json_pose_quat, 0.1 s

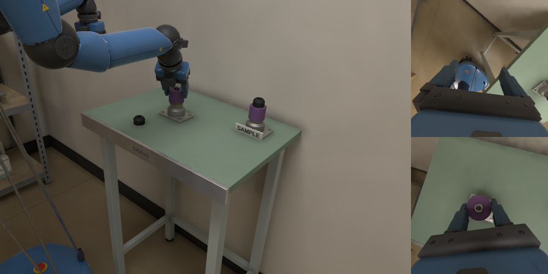R 577 9 90, 37 37 -85, 70 -71 0, 51. L 435 372 131, 8 -1 -100, 64 -76 6, 94. Base. Camera 75 -839 464, 53 70 -48, 82 -57 6
{"right": {"position": [0.577, 0.009, 0.090], "rotation": [0.107, -0.890, -0.364, -0.254], "gripper": 0.051}, "left": {"position": [0.435, 0.372, 0.131], "rotation": [0.016, 0.939, 0.343, 0.036], "gripper": 0.094}, "base": [0.000, 0.000, 0.000]}

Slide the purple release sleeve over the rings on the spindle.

{"right": {"position": [0.576, 0.009, 0.086], "rotation": [0.106, -0.889, -0.365, -0.255], "gripper": 0.041}}
